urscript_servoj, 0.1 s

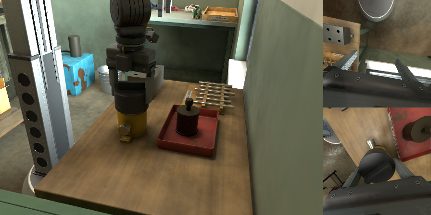R joints 95 47 -127 95 -57 1 -127, 503 -403 111, 0 0 -100, 99 -11 -1, 87. L joints 104 17 -108 117 -72 6 -171, 442 118 242, 0 0 -100, 0 100 0, 110. Torso joints 880. Camera 738 -982 403, -23 85 -47, 96 27 4
servoj([1.6624, 0.8280, -2.2081, 1.6541, -0.9981, 0.0234, -2.2169]) # right
rq_move(53) # right
servoj([1.8160, 0.2987, -1.8806, 2.0493, -1.2553, 0.1014, -2.9816]) # left
rq_move(0) # left
set_torso([0.880])

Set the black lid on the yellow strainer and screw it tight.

servoj([1.6407, 0.8396, -2.1661, 1.6512, -1.0235, 0.0114, -1.9891]) # right
rq_move(88) # right
